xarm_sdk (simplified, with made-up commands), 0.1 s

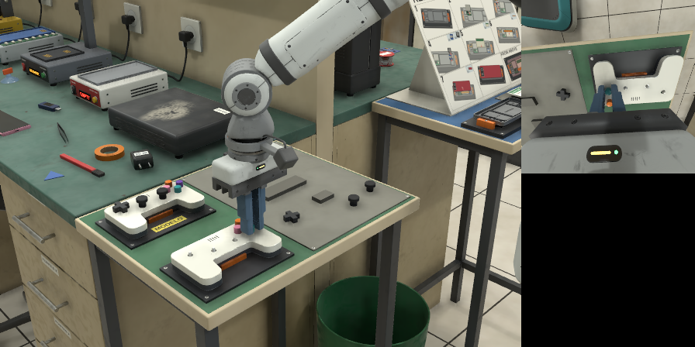R 381 541 45, 0 0 -100, -20 98 0, 12. Camera -395 972 569, 78 -45 -44, -51 -86 -3
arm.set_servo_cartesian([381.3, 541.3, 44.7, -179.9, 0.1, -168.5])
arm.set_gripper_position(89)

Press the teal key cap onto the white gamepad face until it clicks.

arm.set_servo_cartesian([381.8, 541.6, 43.6, -179.9, 0.1, -168.5])
arm.set_gripper_position(53)
